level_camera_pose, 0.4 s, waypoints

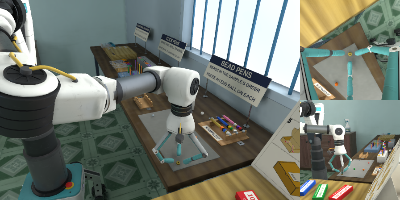R 92 511 518, 2 100 -1, -78 2 63, 33, tips 0 -24 168, 20 11 168, -20 11 168. Base. Camera 506, 0 46 89, 100 0 0
R523628380502600499422502563033t500500500i500500500m500500500 B500500500

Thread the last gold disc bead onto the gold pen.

R523631380502600499422502563017t500508500i492495500m508495500
